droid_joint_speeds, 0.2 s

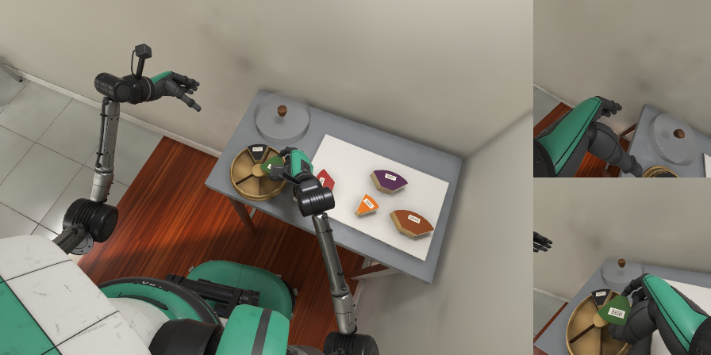R joints 2 35 -8 125 39 -62 52, 463 -145 104, 12 63 -77, 98 -20 0, 34, tips 15 13 124, 15 80 125, 7 45 63, -10 43 56, -22 42 51. L joints 38 11 -9 96 29 -86 64, 600 110 183, 11 -73 -68, -85 -42 31, 96, tips 15 12 123, 21 -106 124, 4 -106 125, -13 -107 122, -28 -104 102. Torso joints 332. Base. Camera 147 -229 819, 36 13 -92, 20 -98 -6

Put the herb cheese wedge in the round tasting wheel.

[-0.20, -0.44, -0.50, 0.48, -1.20, -0.26, 0.68, 0.80, 0.000, 0.000, 0.000, 0.000, 0.000, 0.000, 0.000, 0.000, 0.000, 0.000, 0.000, 0.000, 0.000, 0.000, 0.000, 0.00, 0.00, 0.00, 0.00, 0.00, 0.00, 0.00, 0.00, 0.000, 0.000, 0.000, 0.000, 0.000, 0.000, 0.000, 0.000, 0.000, 0.000, 0.000, 0.000, 0.000, 0.000, 0.000, 0.000, 0.000, 0.000, 0.00]
